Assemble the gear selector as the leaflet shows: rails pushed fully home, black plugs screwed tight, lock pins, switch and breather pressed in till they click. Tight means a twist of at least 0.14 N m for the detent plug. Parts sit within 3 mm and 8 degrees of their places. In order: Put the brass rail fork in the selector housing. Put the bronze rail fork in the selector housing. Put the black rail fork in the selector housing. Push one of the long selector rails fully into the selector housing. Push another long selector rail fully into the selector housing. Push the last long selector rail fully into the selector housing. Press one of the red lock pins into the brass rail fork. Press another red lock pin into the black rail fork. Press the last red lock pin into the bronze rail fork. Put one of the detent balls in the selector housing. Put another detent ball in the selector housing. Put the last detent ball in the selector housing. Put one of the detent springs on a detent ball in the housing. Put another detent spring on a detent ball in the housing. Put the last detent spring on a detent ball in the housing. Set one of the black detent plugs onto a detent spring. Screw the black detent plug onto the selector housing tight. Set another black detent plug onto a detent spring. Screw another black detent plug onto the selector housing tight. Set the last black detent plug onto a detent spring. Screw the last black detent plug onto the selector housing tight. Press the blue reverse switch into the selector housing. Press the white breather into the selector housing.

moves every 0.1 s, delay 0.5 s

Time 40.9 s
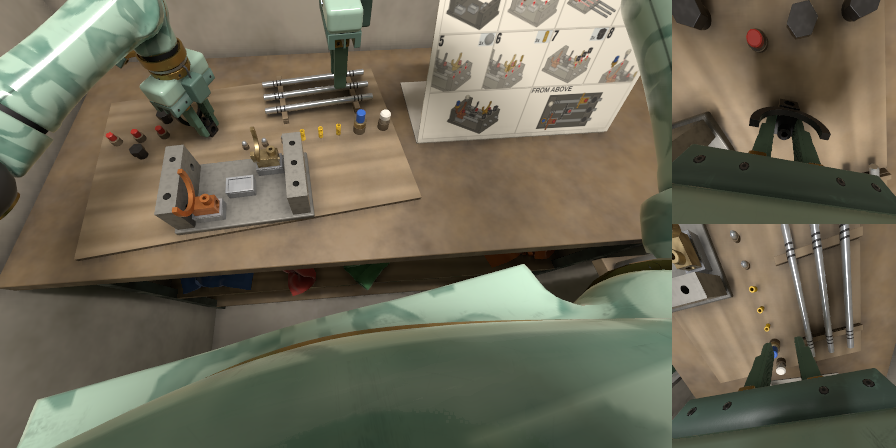C566 R502577356500600500485500599030e567519324 L433599348500600500538499592024e405551281

L531486456496482502500
L534492450495479502500
L535496449495479502500
L535497448495479503500
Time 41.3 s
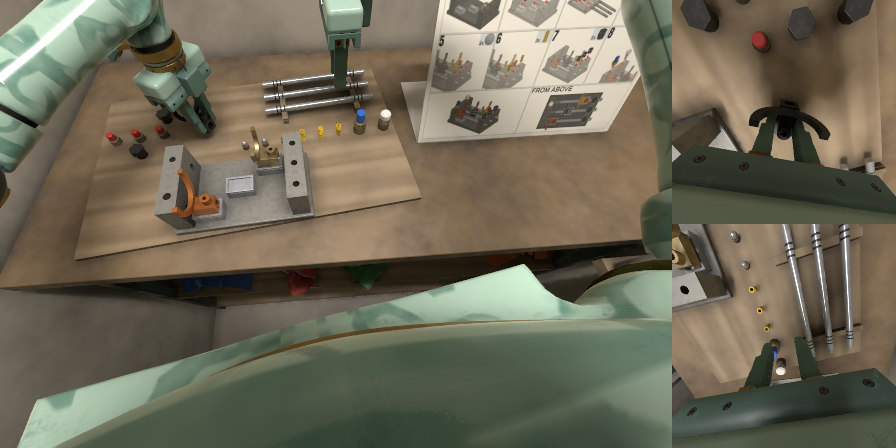C566 R502577356500600500485500599030e567519324 L434595347500600500537500593024e404549281

L530497454496481503500
L523497465497486502500
L514498478497492501500
L506499490498496500500
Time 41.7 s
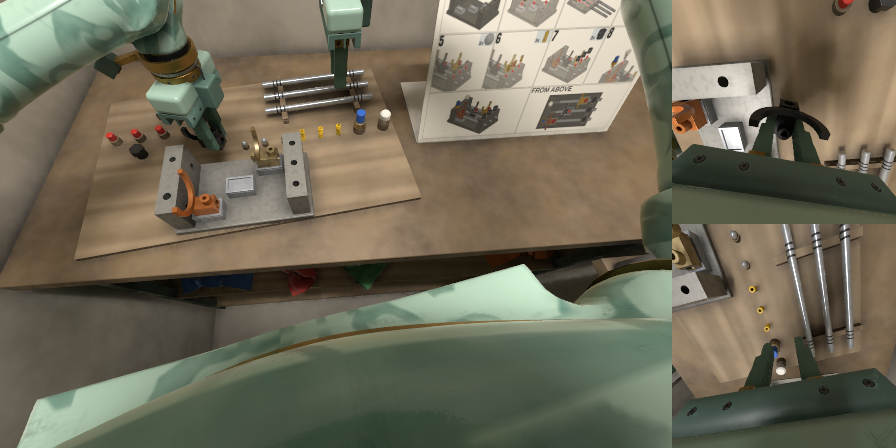C566 R502577356500600500485500599030e567519324 L447590328497600496511505599024e399543279

hold
L501499499500500500500
hold
L501500500
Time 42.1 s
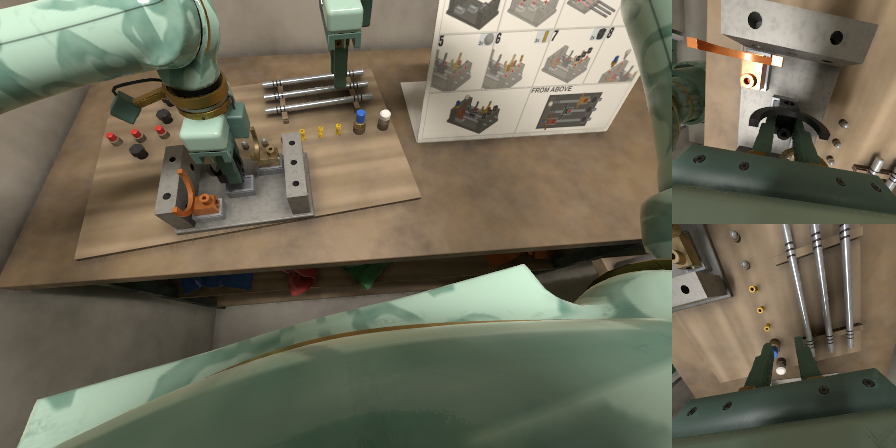C566 R502577356500600500485500599030e567519324 L458589311495599490486509599024e399535280

L501502501498500501500
L501503500
L501503500
L500503499
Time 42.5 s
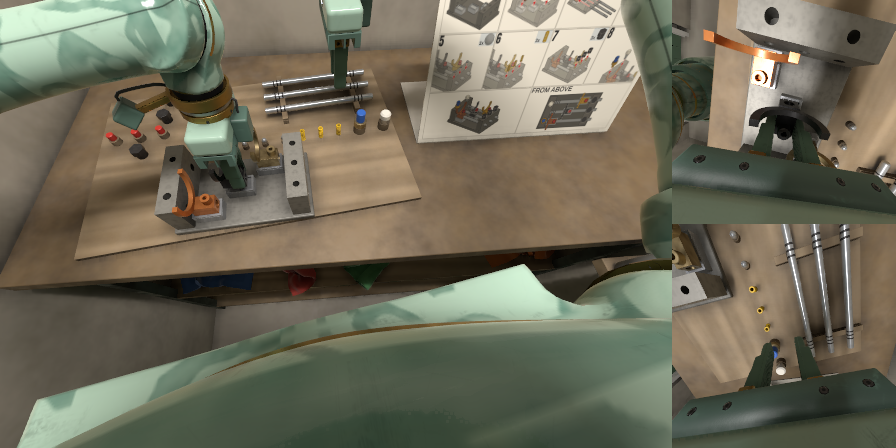C566 R502577356500600500485500599030e567519324 L459589310496599489484510598024e399535280

L500501499
L501499501
L502499503
L502499502502500499500
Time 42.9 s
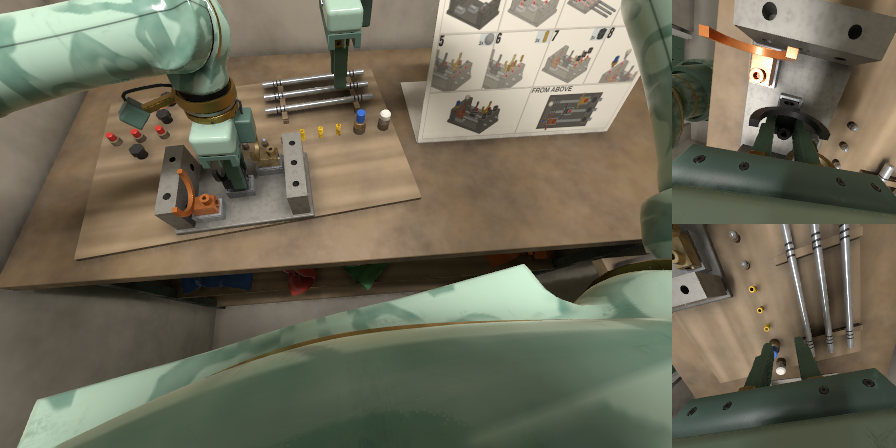C566 R502577356500600500485500599030e567519324 L460591310495599487484512598024e400535281

L501500500505500498500
L501501499508500497500
L501502499509500496500e487514490
L500501499508500496500
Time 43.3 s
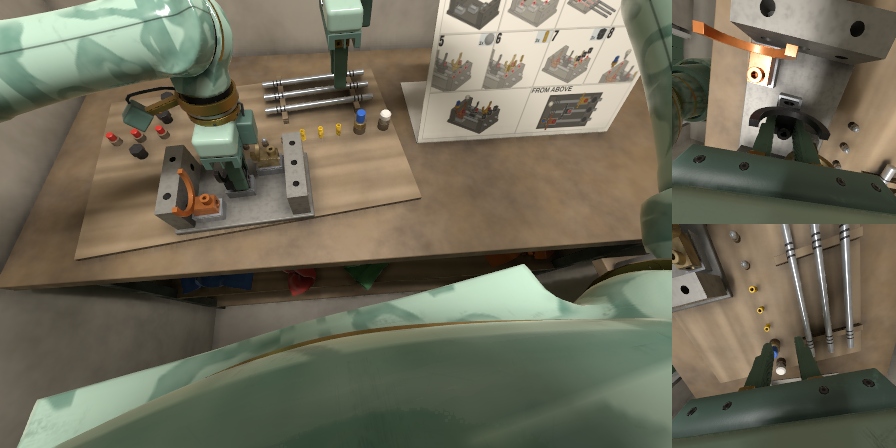C566 R502577356500600500485500599030e567519324 L460591311495599487484512598024e401536281

hold
L501499499
hold
hold
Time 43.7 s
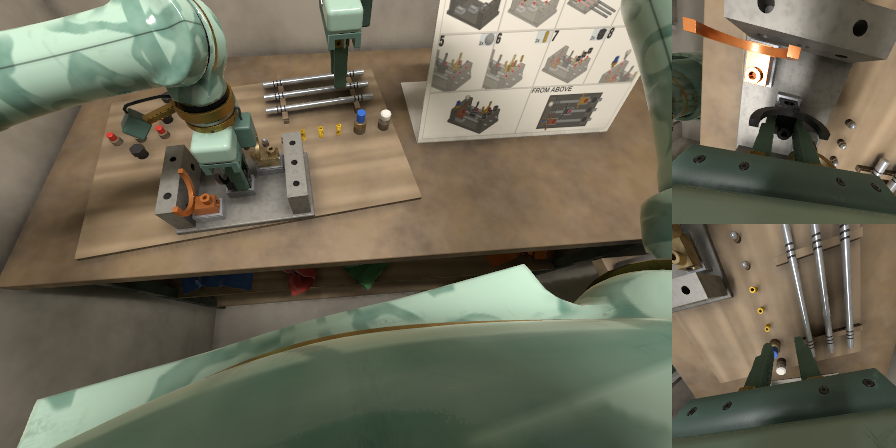C566 R502577356500600500485500599030e567519324 L460592311498600496485504599024e399537279

R495498509500499500503 L501500499500500500524
R490500519 L501497499
R488518523500498500500 L500487499
R489537520500497501500 L500474500500501500500
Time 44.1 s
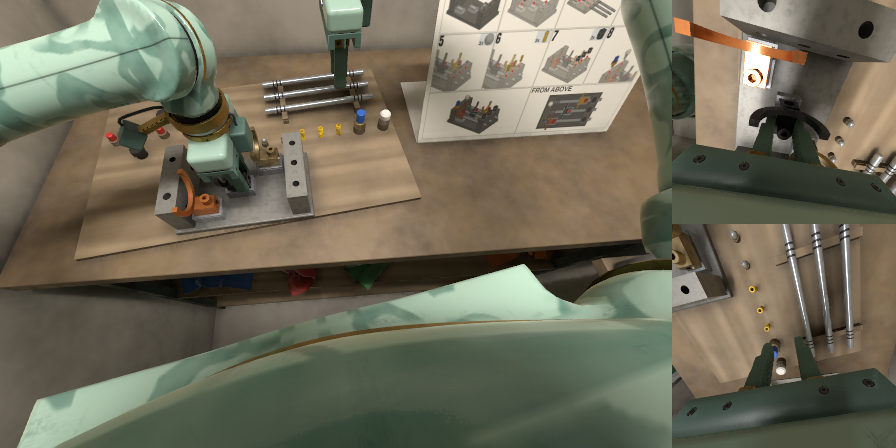C566 R502577356500600500485500599030e567519324 L460592311500600501485499599024e396541277

R494539512501497501500 L499465500500504500500
R498530504 L496463499500511500500
R500516500501499500500 L483474500500529500500
L469488502500547501500
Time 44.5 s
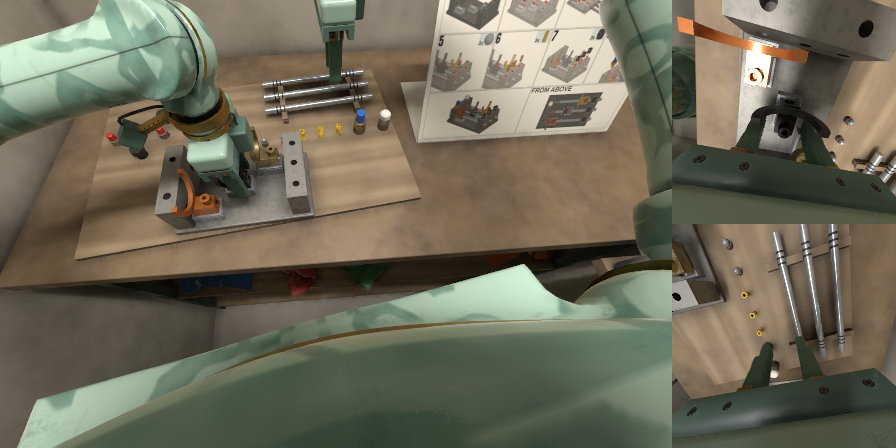C566 R499578362500600500484500599033e563520325 L460591310500600501485499599048e396540277

L461496503500555501500e481523483
L461500502500556501500e483527482
L463504502500556501500e486527483
L465508502500554501500e488522484
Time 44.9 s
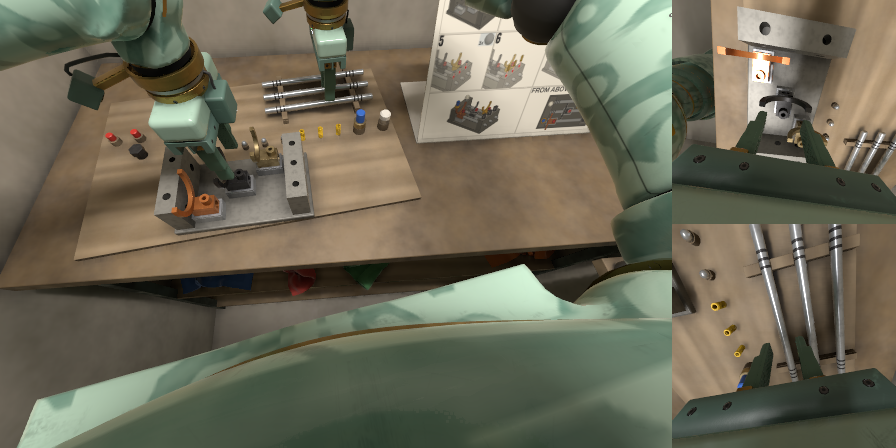C566 R497592366499600500480500598033e556530326 L458577310500600501499499600048e395531277

L476513501500544501500e492517487
L488514501500531501500
L496508500500516501500
hold
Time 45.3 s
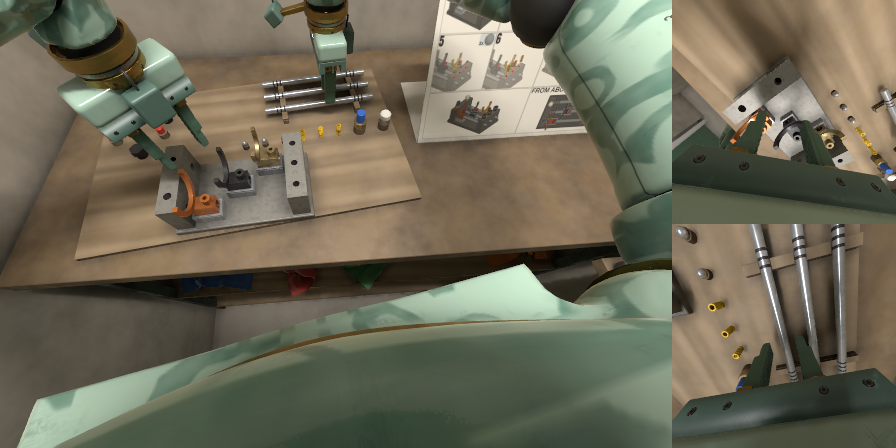C566 R497593367500600500480500598033e557531326 L442576312501600501572499569048e388539270

L501500499501501500500
hold
hold
R500507500 L500507500
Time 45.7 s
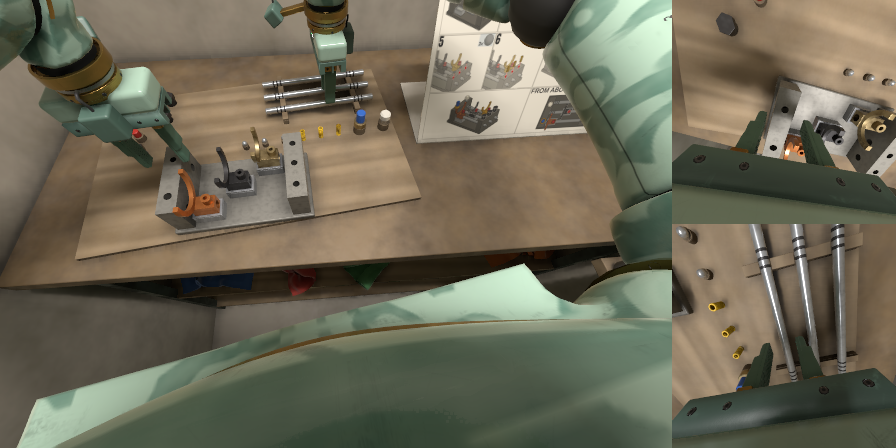C566 R497593367500600500480500598033e557531326 L433581312500600500599500517048e384547264

R499514500 L499514500
R499517499500500501500 L499517500499499500500
R499515499 L500516500
R500509499 L501510499
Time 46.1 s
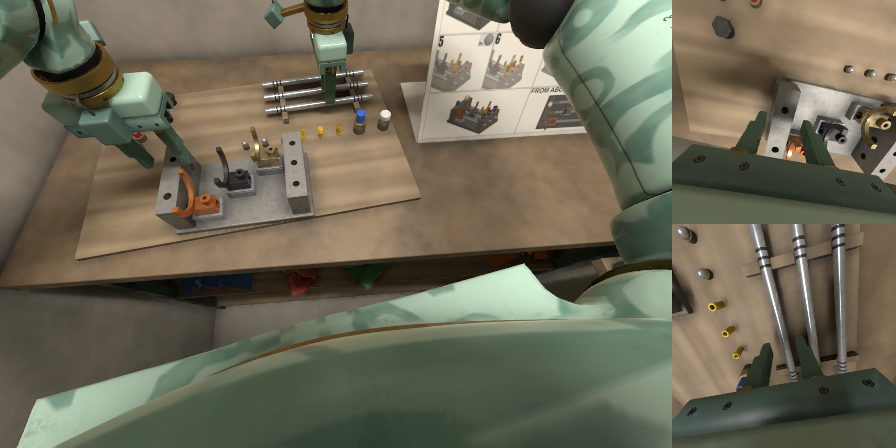C566 R497593367500600500480500598033e557531326 L433581312500600501599500515048e384549264

R500502500
hold
hold
R500499499500500500467 L500499500500500500460
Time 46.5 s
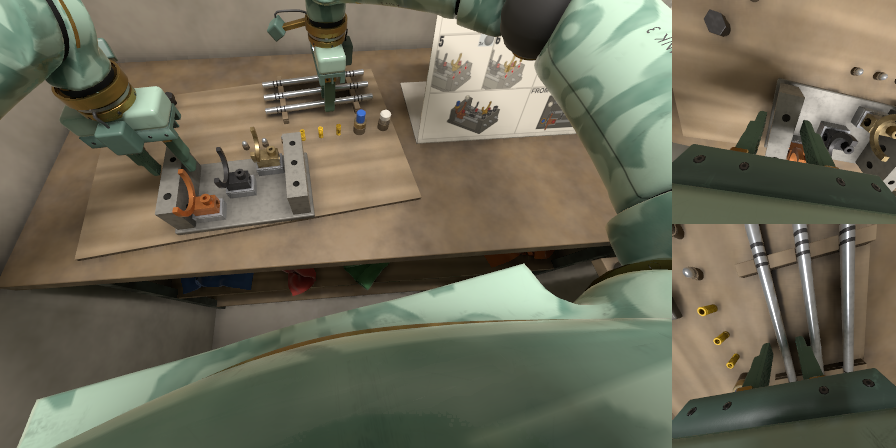C566 R497599367499600500480500598033e556535326 L433587312500600500599500516048e385552263

L500499500500500500460
L500499499500500500460
L501499499501500500490
R500497500 L500499499501500500490
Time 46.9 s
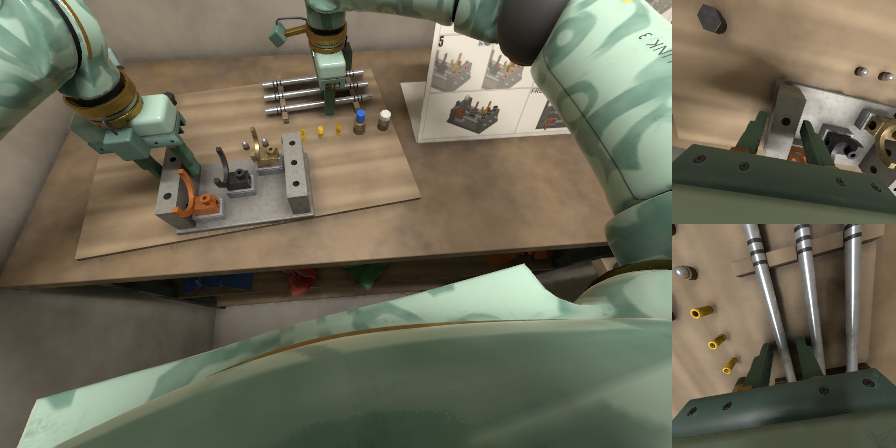C566 R497601367499600500480500598033e556536326 L433589312500600500599500516048e385554263

R501486499 L500499499500500500490
R503471496
R510457487500501500500e518472500
R518452475e531465497
R528462462499502500500
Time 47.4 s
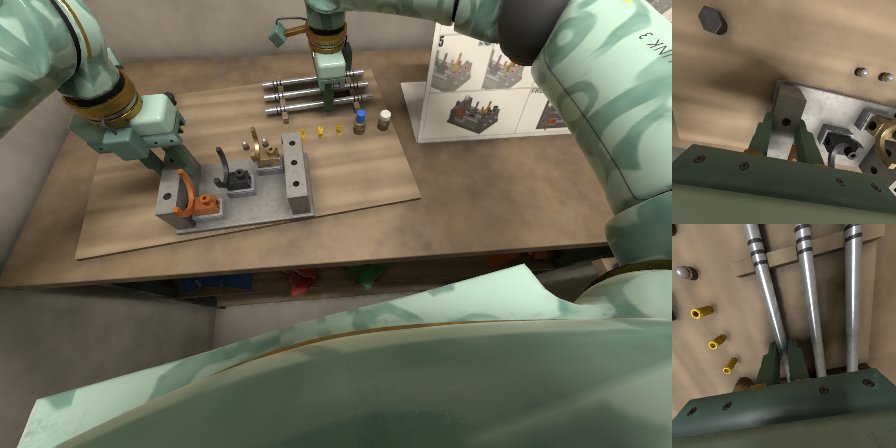C566 R497601367499600500480500598012e556536325 L433589312500600500599500516030e385554263

R536477452499502500500
R539490448
R538499448499501500500
R532517455498502500500
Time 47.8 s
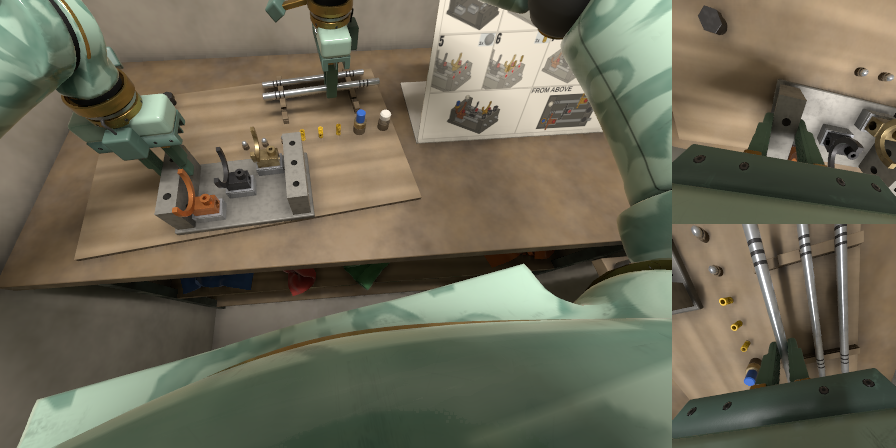C566 R500587363499600501481499598012e560529325 L433589312500600500599500516030e385554262

R524533467
R513536482499501499500
R504530493
R500516498
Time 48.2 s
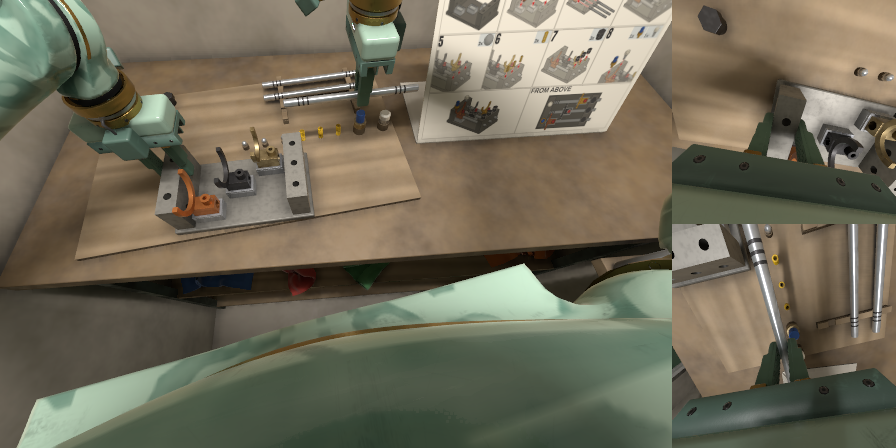C566 R515579343498600501483498598012e582520322 L433589313500600500599500516030e385554262

hold
hold
hold
R496498499
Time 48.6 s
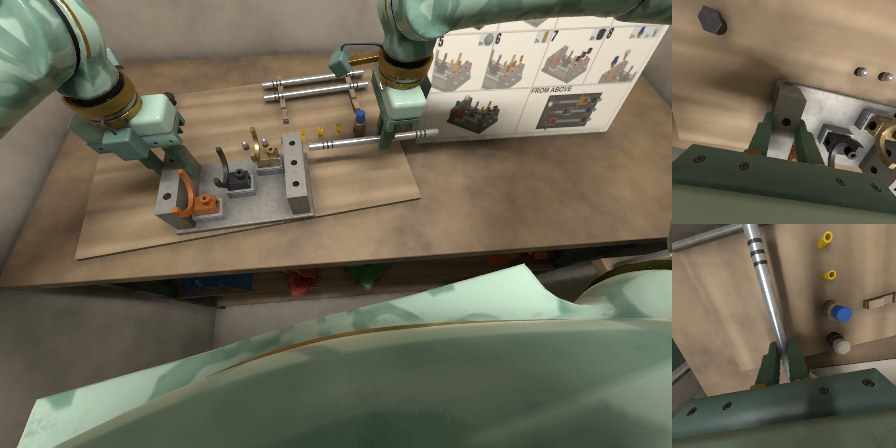C566 R523592331499600500485500599012e594525318 L433589312500600500599500516030e385554262

R492498499500500501500
R492499499
R494499498
R495498498
R496498499
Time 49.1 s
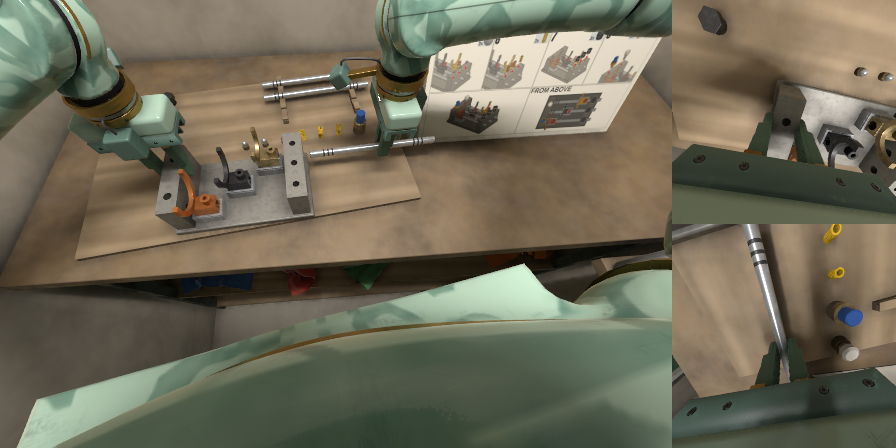C566 R523595331499600500485500599012e594528318 L433589312500600500599500516030e385554262

hold
hold
hold
R491499498
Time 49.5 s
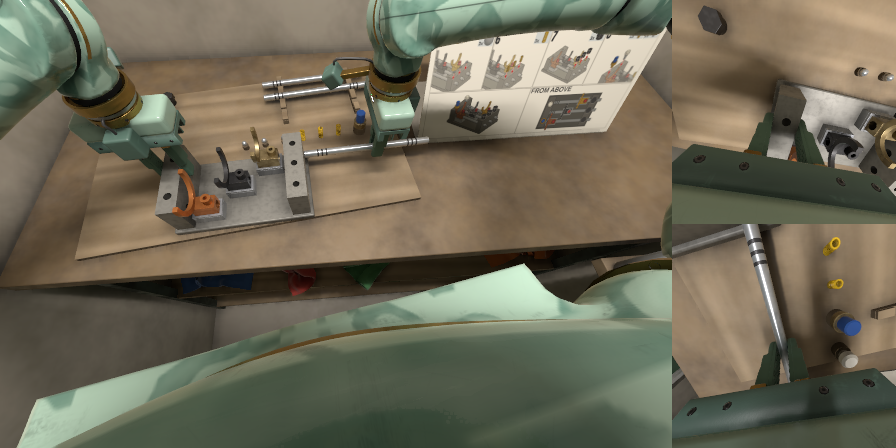C566 R520595331498600500485500599012e591528319 L433589312500600500599500516030e385554262

R480499496
R474498495
R472498495
R471498495
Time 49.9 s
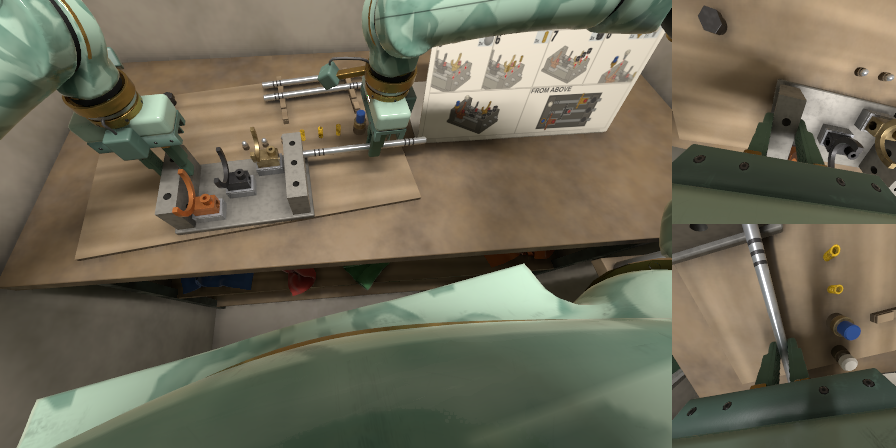C566 R519595331498600500485500599012e590528320 L433589312500600500599500516030e385554263

R471498495
R471498495
R471498495
R473499495
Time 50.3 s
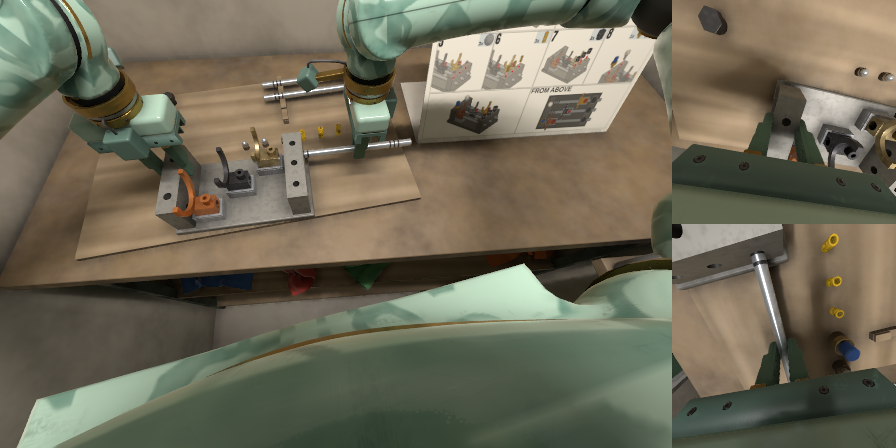C566 R510595330498600500485500599012e583527322 L433589312500600500599500516030e385554263

R478499496
R487498498
R496498499
hold
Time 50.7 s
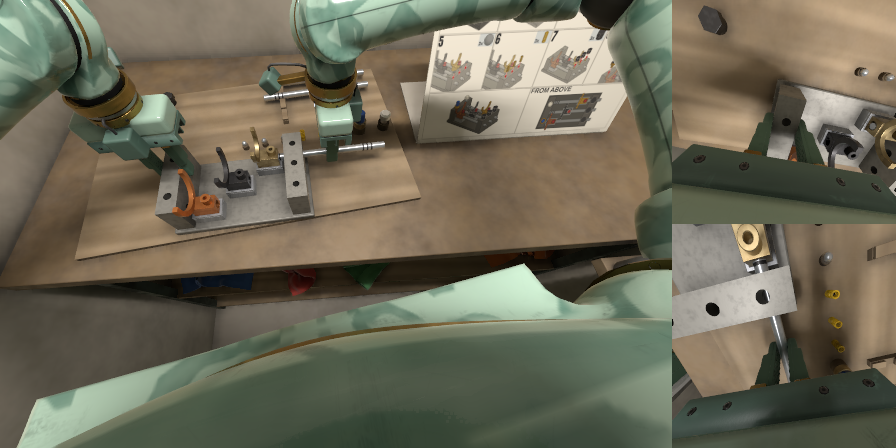C566 R497595328499600500485500599012e571527325 L433589312500600500599500516030e385554263

hold
R501499500500500500510
hold
hold
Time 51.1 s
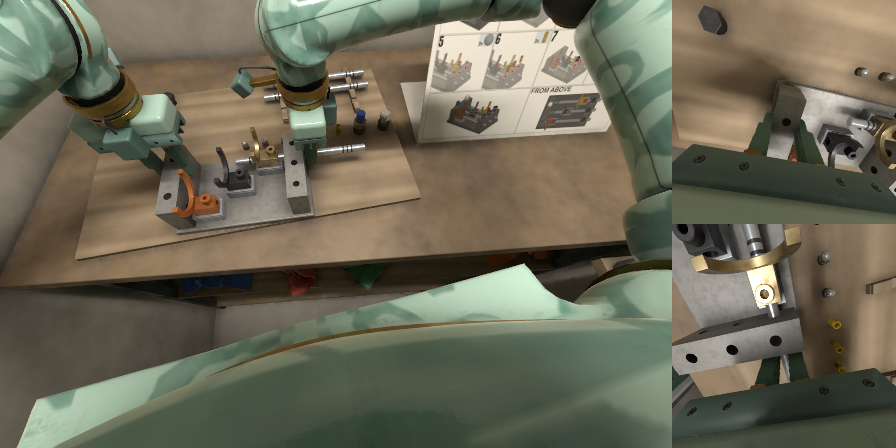C566 R490595326498600500485500599012e561527325 L433589312500600500599500516030e385554263

R500500499
R506500500
R518499501
R532499504
R543499506
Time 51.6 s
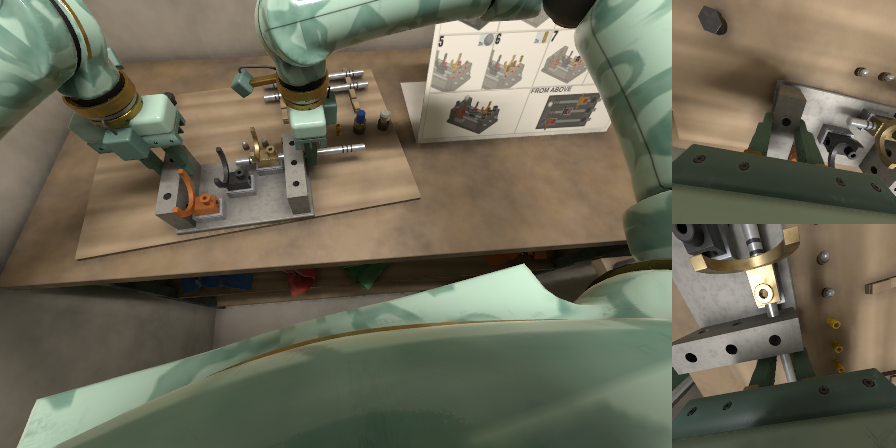C566 R490595327498600500485500599022e561527325 L433589313500600500599500516030e385554263

R544499506
R537500504
R524500502500501499500
R510499500
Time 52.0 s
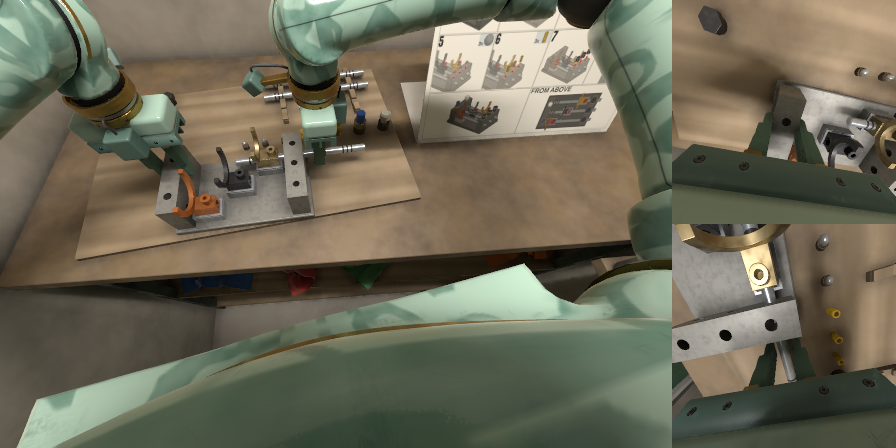C566 R495595327498600500485500599022e565527325 L433589312500600500599500516030e385554263

hold
hold
hold
R500500500500500500478
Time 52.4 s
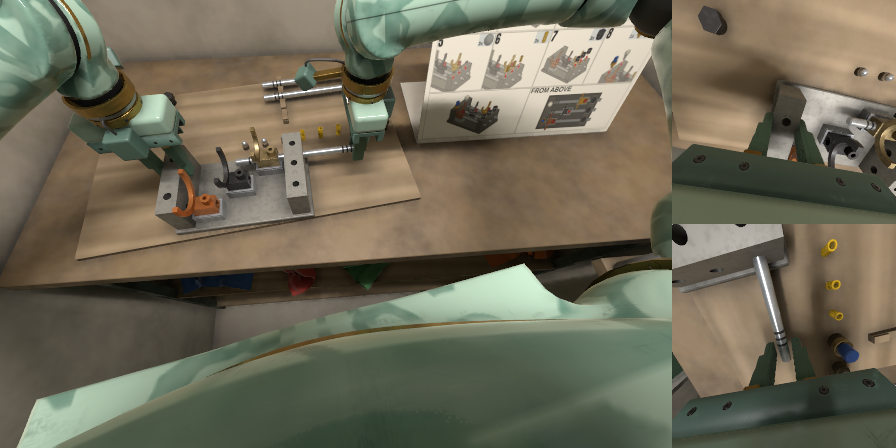C566 R512595330498600500485500599022e583527322 L433589313500600500599500516030e385554262

hold
hold
hold
R494499498
R482499497
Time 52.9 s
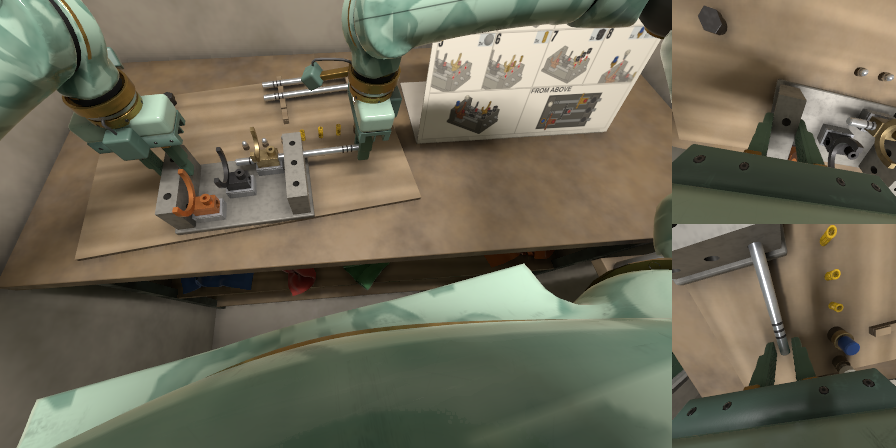C566 R514595330499600500486500599022e585527322 L433589313500600500599500516030e385554262

R471499495
R465499494
R465499494
R468499495
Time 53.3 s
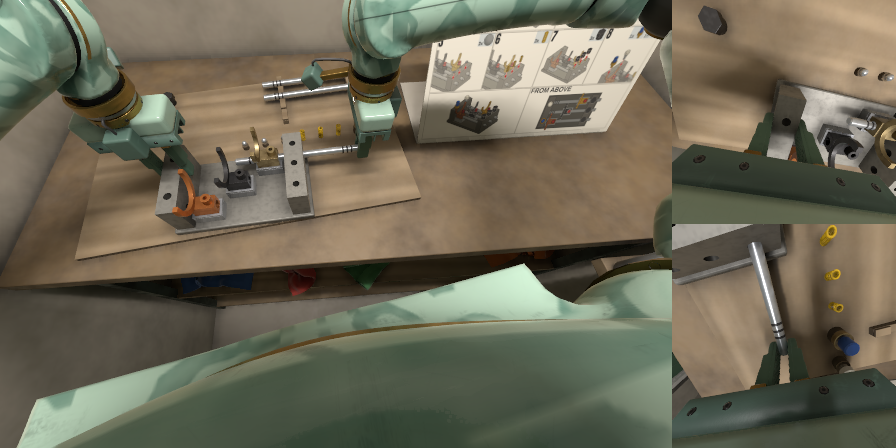C566 R513595330499600500486500599012e585527322 L433589313500600500599500516030e385554263

R473499495
R479499496
R486499497
R494499498
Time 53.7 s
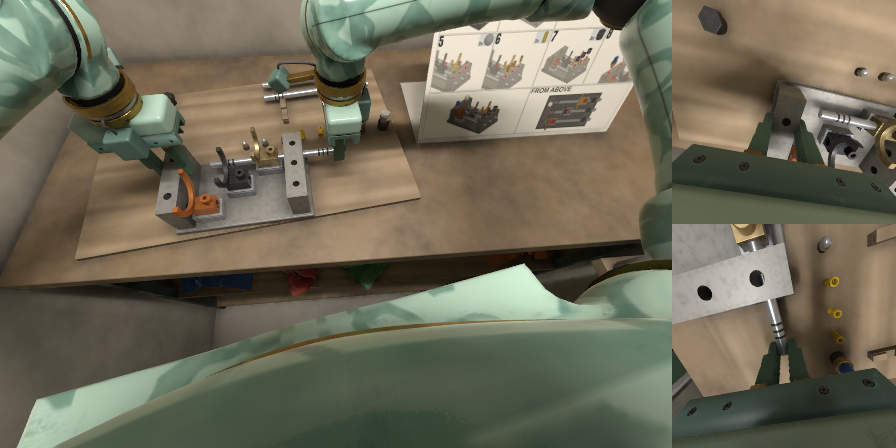C566 R500595328499600500486500599012e574526324 L433589313500600500599500516030e385554263

R498499499
hold
hold
R498499499500500501520
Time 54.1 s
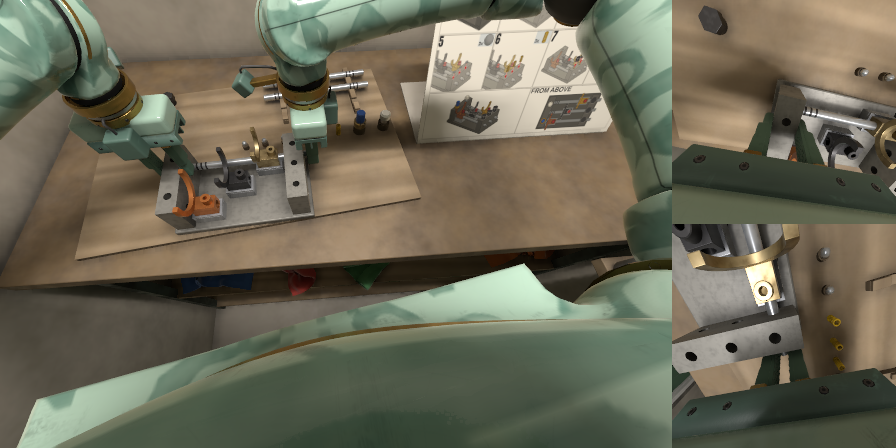C566 R490595326499600500486500599012e562526325 L433589312500600500599500516030e385554263

hold
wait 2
R499494498
R500483498
R500470500
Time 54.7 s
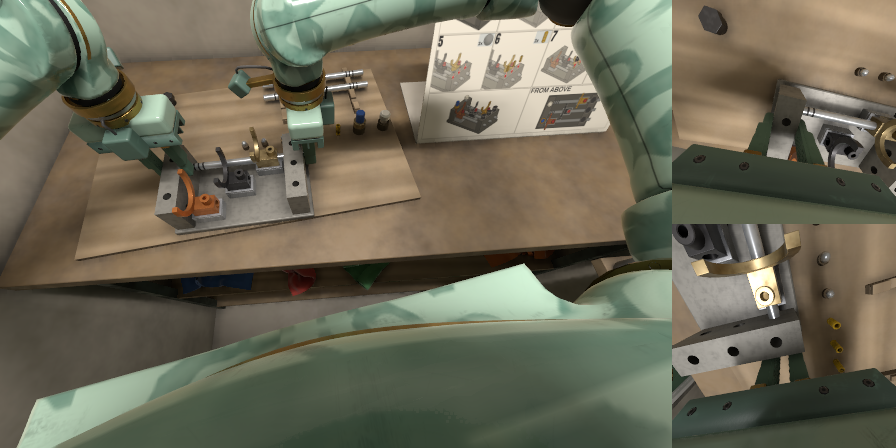C566 R489595326499600500486500599014e560526325 L433589312500600500599500516030e384554262

R500463501500500500500
R502468514
R505481536500499500500
R507492552500498500500
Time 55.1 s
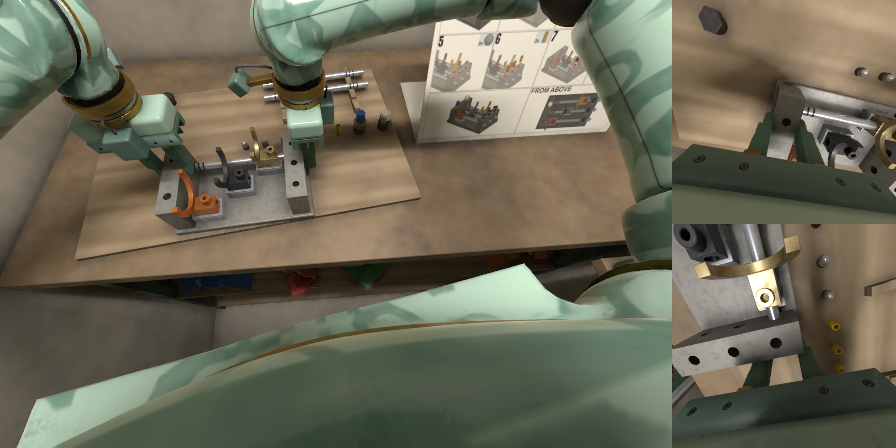C566 R489594326499600500485500599032e560526325 L433589312500600500599500516030e385554262

R508499557
R508503558500499500500
R508507558501498500500
R508514556
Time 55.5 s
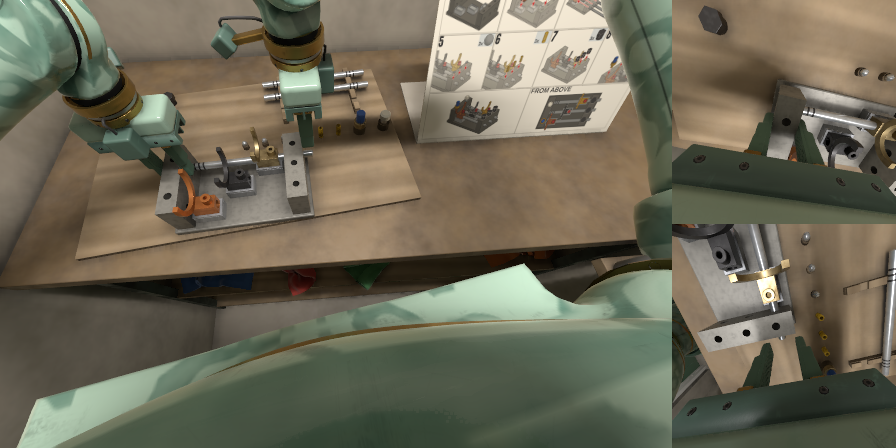C566 R489580329499600500485500599032e561518324 L433589313500600500599500516030e385554263

R506523552501499500500
R505528539501498500500
R503528521
R502520508
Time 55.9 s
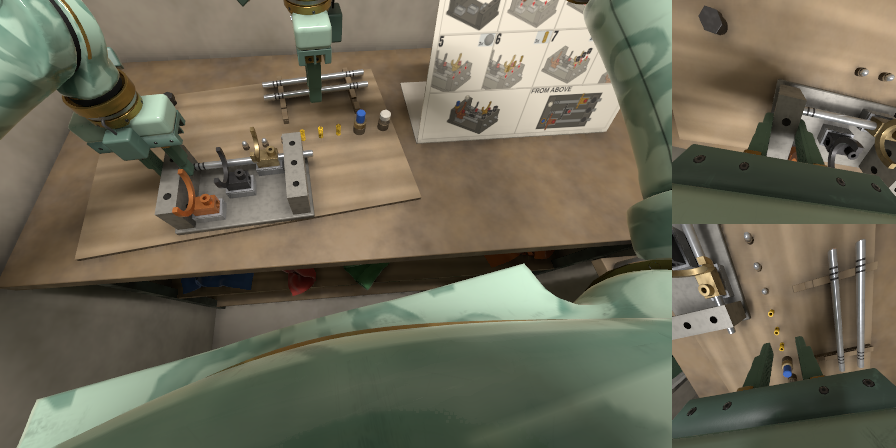C566 R492579353499600499483501599032e559522325 L433589312500600500599500516030e385554263

R501509502
hold
hold
hold
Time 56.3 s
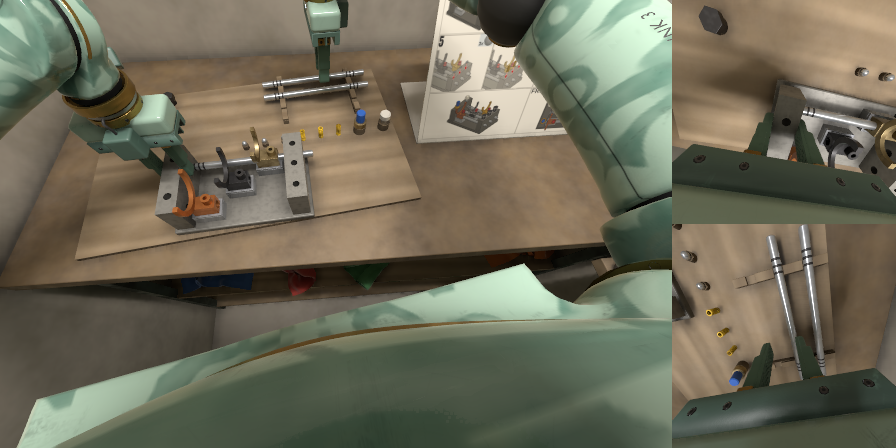C566 R495588375499600498480502598032e546532324 L433589312500600500599500516030e385554263

R499507499501500500500
R499514499
R499517500
R500515500
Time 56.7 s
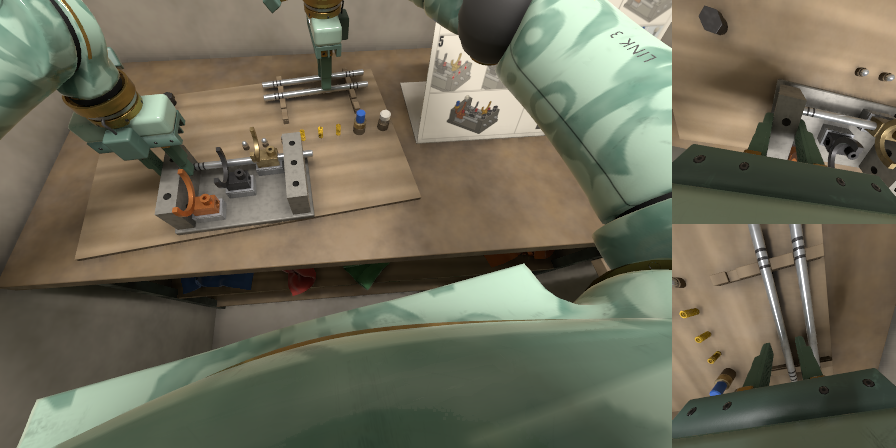C566 R495593377499600499480500598032e545535324 L433589312500600500599500516030e385554263

R500508499
R500502499
hold
hold
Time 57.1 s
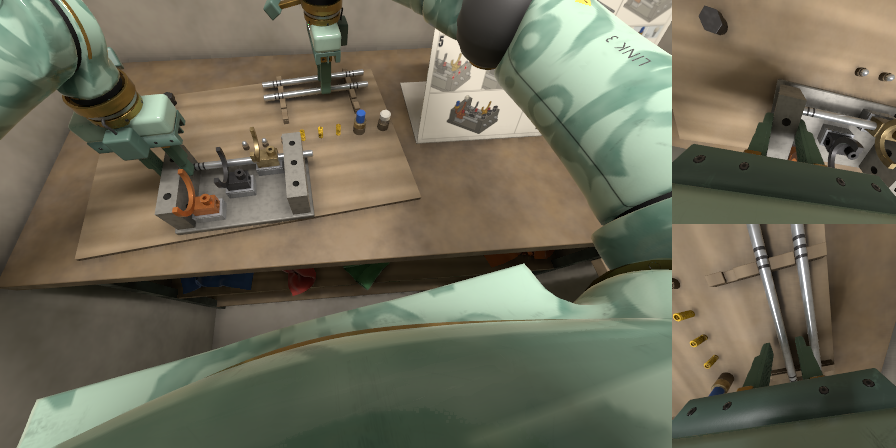C566 R495596377499600500480500598032e545537324 L433589312500600500599500516030e385554263

R500499499500500500468
hold
hold
hold
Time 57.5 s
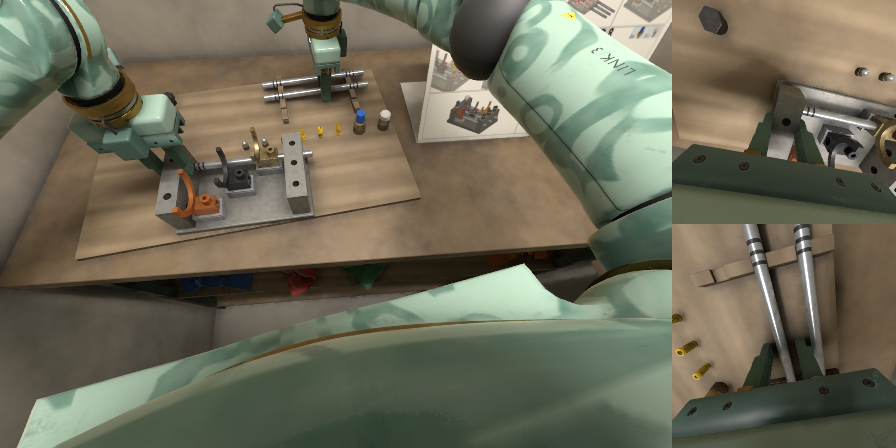C566 R495601377499600500480500598032e544539324 L433589312500600500599500516030e385554263

R501497499
R501485498e503488502
R503470495
R509459483500501500500
R517455468
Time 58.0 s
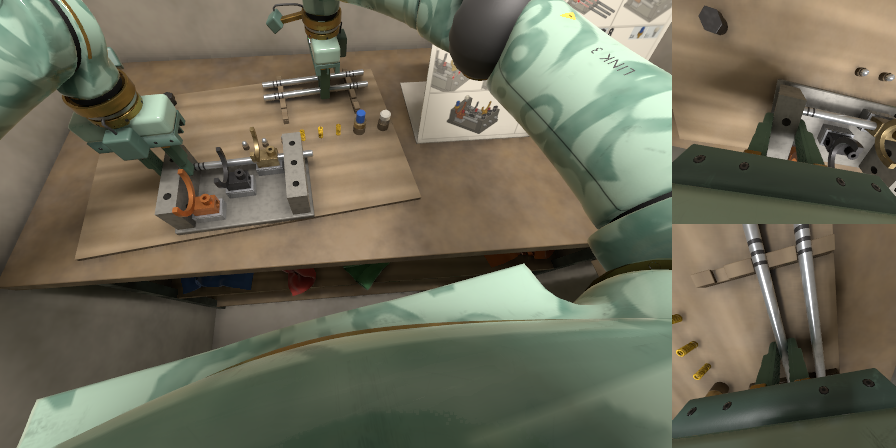C566 R494601377499600500480500598012e544539324 L433589312500600500599500516030e385554263

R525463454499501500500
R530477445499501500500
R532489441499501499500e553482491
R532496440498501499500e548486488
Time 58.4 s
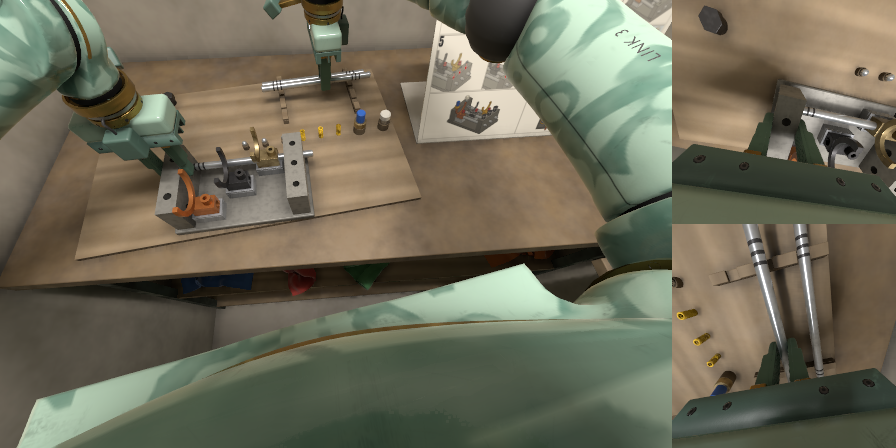C566 R495593375499600501480499598012e546535324 L433589312500600500599500516030e385554263

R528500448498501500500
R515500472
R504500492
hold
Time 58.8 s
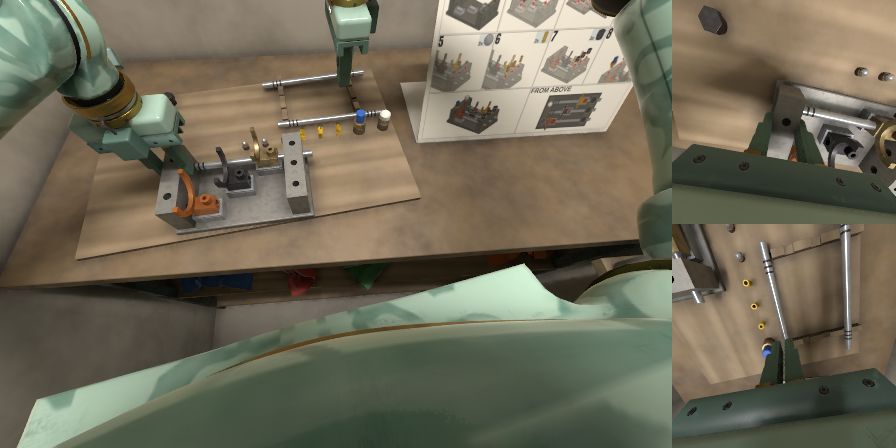C566 R506579355498600502482498598000e570524325 L433589313500600500599500516030e385554263

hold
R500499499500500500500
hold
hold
